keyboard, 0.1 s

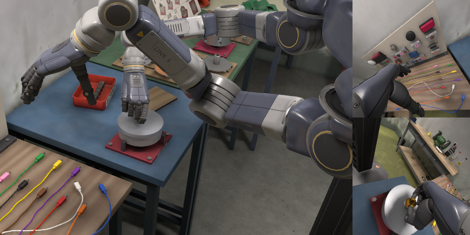R -39 713 976, 0 100 0, 19 0 -98, 9, tips 18 30 106, 18 64 108, 7 43 69, -10 40 61, -21 40 55. L -183 465 693, 0 100 0, 100 0 -8, 96, tips 15 12 123, 21 -106 124, 4 -106 125, -13 -107 122, -28 -104 102. Base. Camera 803, 6 58 81, 100 -9 0

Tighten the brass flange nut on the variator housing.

R> a1 e12 x9 middle 0 0 -1 little 0 1 -1
